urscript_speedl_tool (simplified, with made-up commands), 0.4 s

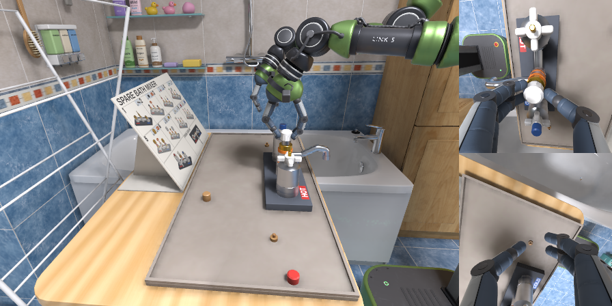R 129 263 950, 0 100 0, 93 0 37, 29, tips 0 -24 146, 12 23 147, -12 23 146. L 143 250 644, 9 100 -2, -97 9 22, 24, tips 0 21 145, 12 -21 146, -12 -20 147. Base. Camera 406, -1 43 90, 100 3 0

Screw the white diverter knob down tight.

right: speedl(in_tool([0.000, 0.000, 0.000, 0.00, 0.00, 0.00]), a=5)
right: rq_move(195)
right: set_thumb([0.000, 0.000, 0.000])
right: set_index([0.000, 0.000, 0.000])
right: set_middle([0.000, 0.000, 0.000])
left: speedl(in_tool([0.003, -0.002, 0.000, 0.00, -0.20, -2.10]), a=5)
left: rq_move(192)
left: set_thumb([0.000, 0.010, 0.001])
left: set_index([0.000, -0.007, 0.001])
left: set_middle([0.000, -0.011, 0.001])
set_base([0.000, 0.000, 0.000])
